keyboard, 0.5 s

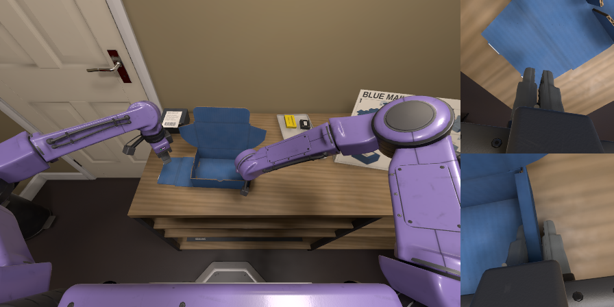R 77 598 398, 9 85 52, 100 -6 -6, 16. L -243 526 387, 0 100 0, 61 0 -79, 7. Base. Head 0 52. Camera 622, 0 79 62, 100 0 0

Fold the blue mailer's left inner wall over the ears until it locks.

R> x1 L> a57 f44 w13 k1 q32 j2 x7
